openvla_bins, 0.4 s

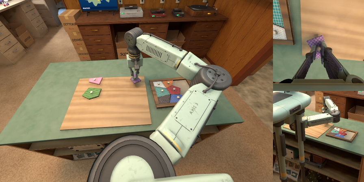R -10 -95 676, 0 63 78, -99 13 -11, 12. Base. Head -5 51. Camera 542, 0 -63 -78

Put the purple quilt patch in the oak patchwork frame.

190 124 121 128 161 169 24 128 128 128 128 128
